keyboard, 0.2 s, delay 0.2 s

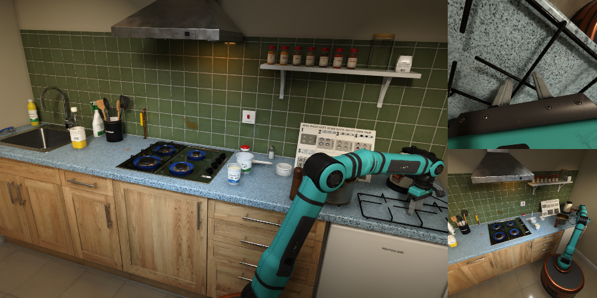R 890 692 1110, -1 100 0, -89 -1 -45, 42. Base. Camera 720, 1 36 93, 100 -3 0

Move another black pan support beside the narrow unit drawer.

> a1 r15 w1
